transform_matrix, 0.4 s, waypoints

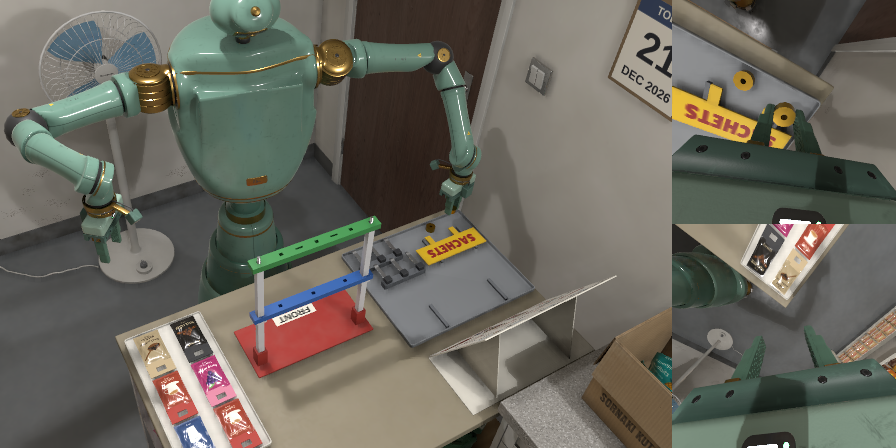R 399 -410 352, 1 0 -100, 87 -49 0, 55. L 243 594 68, 0 0 -100, -42 91 0, 27. Base. Camera 1577 -382 1543, -65 29 -70, 34 94 7
right matrix: 0.494 0.869 0.006 0.399 0.869 -0.494 0.002 -0.410 0.004 0.004 -1.000 0.352; gripper: 0.055
left matrix: -0.907 -0.420 0.001 0.243 -0.420 0.907 -0.003 0.594 0.000 -0.003 -1.000 0.068; gripper: 0.027
base: 0.000 0.000 0.000

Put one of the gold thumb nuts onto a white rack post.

right matrix: 0.495 0.869 0.006 0.398 0.869 -0.495 0.002 -0.410 0.005 0.004 -1.000 0.352
left matrix: -0.908 -0.420 0.001 0.299 -0.420 0.908 -0.002 0.513 -0.001 -0.002 -1.000 0.171; gripper: 0.000
